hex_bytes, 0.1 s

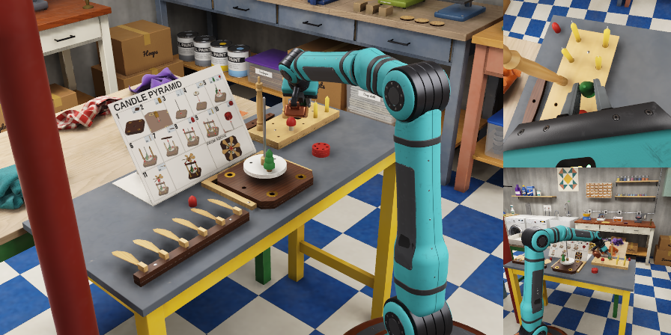R 149 801 1888, 15 79 59, 97 1 -26, 25. Base. Camera 904, -1 48 88, 100 3 0

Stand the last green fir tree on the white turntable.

7AE7DE70F7BD7FC87FFF6800800800
